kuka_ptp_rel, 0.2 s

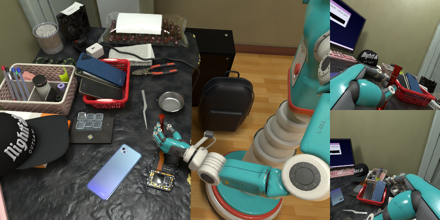R joints 84 44 -37 91 -89 71 -128, 422 -94 344, -5 79 -61, 99 10 5, 63, tips 10 -8 81, 14 69 82, 3 70 83, -8 70 80, -19 69 68. L joints 12 61 -39 85 56 38 78, 391 240 94, 60 -80 -6, -78 -57 -27, 6, tips 13 -26 81, 13 -43 84, 3 -40 83, -8 -38 80, -14 -26 40. Torso joints 299. Camera 300 585 632, 15 -59 -80, -96 -27 2

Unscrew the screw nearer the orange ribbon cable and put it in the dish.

L: PTP_REL {A1 -7.18, A2 -4.62, A3 9.34, A4 5.60, A5 10.99, A6 -3.73, A7 -16.53}
L: GRIP(0.0)
